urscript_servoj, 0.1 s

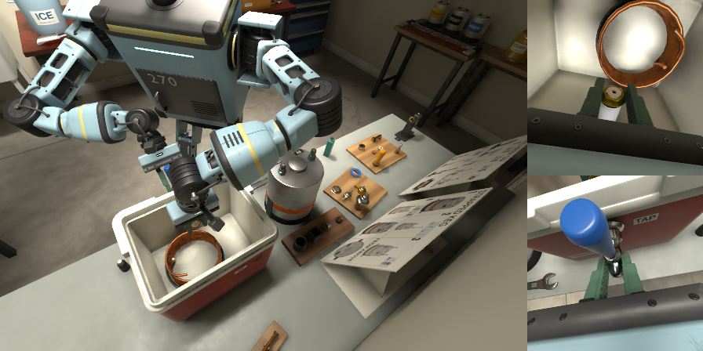R joints 86 19 -92 123 29 -72 63, 390 76 917, 46 49 -74, 71 -70 -2, 20. L joints 118 38 -112 97 100 -70 -80, 497 186 925, -5 -9 -99, 70 -71 3, 31. Torso joints 457. Base. Camera 807 393 1542, -64 -8 -76, -20 98 6
servoj([1.4927, 0.3264, -1.6027, 2.1467, 0.5004, -1.2569, 1.1002]) # right
rq_move(209) # right
servoj([2.0673, 0.6630, -1.9610, 1.6956, 1.7470, -1.2140, -1.3945]) # left
rq_move(182) # left
set_torso([0.457])
set_base([0.000, 0.000, 0.0000])

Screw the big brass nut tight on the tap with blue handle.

servoj([1.4199, 0.4652, -1.5141, 2.0928, 0.7279, -0.8877, 1.0719]) # right
rq_move(255) # right
servoj([2.0076, 0.9007, -1.9275, 1.9261, 1.5361, -0.8659, -1.3819]) # left
rq_move(209) # left
set_base([0.000, 0.000, 0.0003])
